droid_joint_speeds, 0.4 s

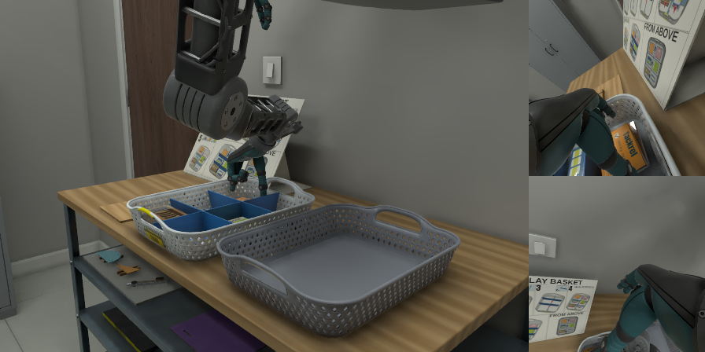R joints 122 12 -129 77 -59 104 -7, 543 -148 463, 9 2 -100, -54 -84 -7, 96, tips 15 -12 123, 21 106 124, 4 106 125, -13 107 122. L joints 24 -2 -66 72 -15 -74 78, 457 -92 55, 0 0 -100, -99 -15 0, 61, tips 15 5 124, 15 -99 126, 6 -44 75, -10 -40 67. Torso joints 591. Base. Camera -386 589 367, 73 -64 -25, -66 -75 0

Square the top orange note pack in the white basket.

[0.00, 0.00, 0.00, 0.00, 0.00, 0.00, 0.00, 0.00, 0.000, 0.000, 0.000, 0.000, 0.000, 0.000, 0.000, 0.000, 0.000, 0.000, 0.000, 0.000, 0.04, 0.00, -0.07, -0.09, 0.03, 0.06, 0.07, 0.36, 0.000, 0.000, 0.000, 0.000, 0.000, 0.000, 0.000, 0.000, 0.000, 0.000, 0.000, 0.000, 0.000, 0.000, 0.000, 0.000]
